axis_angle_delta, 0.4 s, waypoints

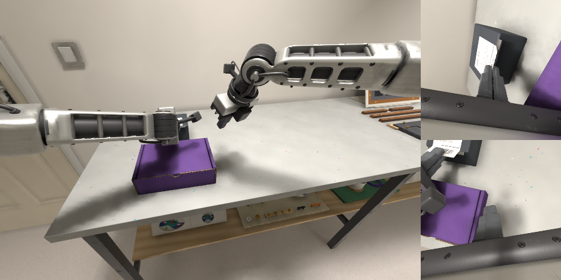R 536 -136 145, 46 20 -86, 40 -91 0, 0. L 643 20 92, 86 -2 -51, -51 1 -86, 0. Base. Head -11 36. Camera 125 -17 388, 80 -16 -58, -20 -98 0

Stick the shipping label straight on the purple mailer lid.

right position: 0.1 0.0 -0.1; rotation: 0.10 0.99 0.00 0.1
left position: 0.0 0.1 0.3; rotation: 0.52 -0.85 0.01 0.8; gripper: 0.1
base: 0.0 0.0 0.0
head: 0.1 0.0
